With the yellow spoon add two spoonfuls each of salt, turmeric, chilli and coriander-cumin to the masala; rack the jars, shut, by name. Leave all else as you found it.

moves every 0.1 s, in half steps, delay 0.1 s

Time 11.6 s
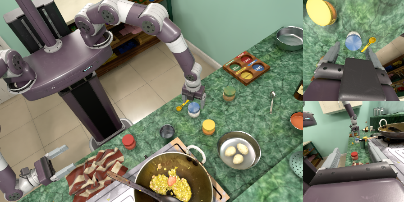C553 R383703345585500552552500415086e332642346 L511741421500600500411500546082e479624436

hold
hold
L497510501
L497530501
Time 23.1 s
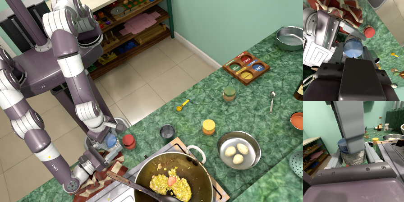C553 R424713363572500569569500428065e358660360 L421707360501600500525500597057e411597405

R501498503500500500500 L498498504501394503500
L498498504501394503500
L498498504499394502500
L498496504499394502500
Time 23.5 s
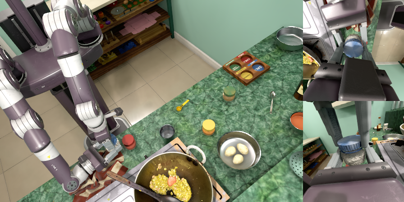C553 R424713363572500569569500428065e358660360 L421707360501600500447501585057e411597406

L498496504501394503500
L499496502501392503500
L499498502499392502500
L499498502499394502500
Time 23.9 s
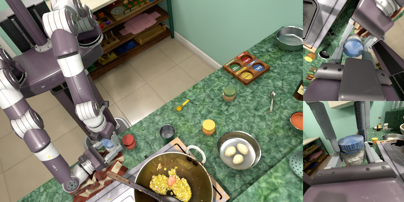C553 R424713363572500569569500428065e358660360 L421707360501600500402501520057e411597406

L498496504499394502500
L498496504499394502500
L498498504499394502500
L499498502499394502500
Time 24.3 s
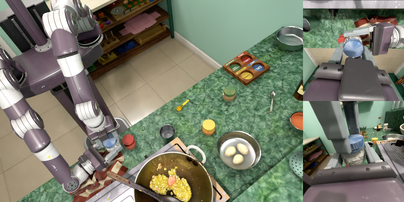C553 R424713363572500569569500428065e358660360 L421707360501600500418501443057e411597406

L499498502499394502500
L499496502499394502500
L498496504499392502500
L498498504499392502500
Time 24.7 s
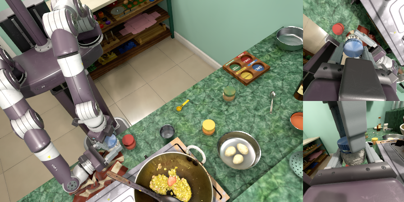C553 R424713363572500569569500428065e358660360 L421707360500600500484500401057e411597406

L498498504499394502500
L499498502500394500500
L499496502500394500500
L498498504499394502500
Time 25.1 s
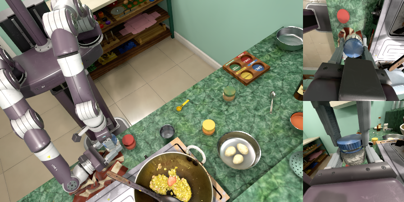C553 R424713363572500569569500428065e358661360 L421707360500600500553500415057e411597406

L498496504499400502500
L498492504500426500500
L498486504500458500500
L501488503500482500500
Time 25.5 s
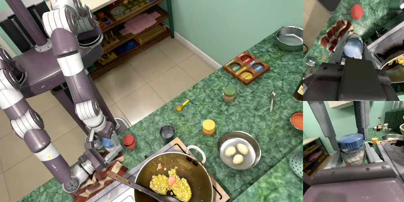C553 R424713363572500569569500428065e358661360 L421706360500600500595500469057e411597406

hold
L499498502
hold
hold
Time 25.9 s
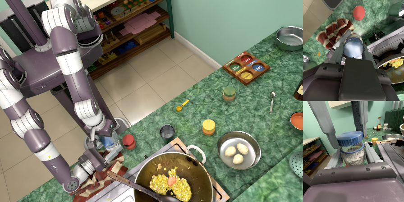C553 R425713363572500569569500428065e358661360 L421705360500600500597500477057e411596407

hold
hold
L498498504
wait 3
L499472502500508500500
L504448505500518500500
